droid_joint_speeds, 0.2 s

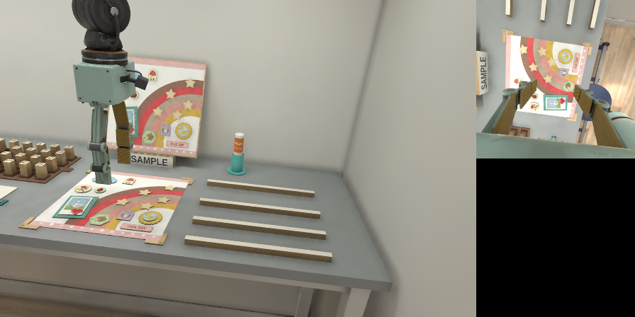R joints 39 27 127 0 26 51, 483 -372 126, 1 0 -100, -100 2 -1, 102. Torso joints 121. Camera -198 -687 464, 92 3 -39, 6 -99 8

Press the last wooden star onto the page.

[0.04, -0.09, 0.05, -0.01, 0.03, -0.04, 0.23, 0.000]
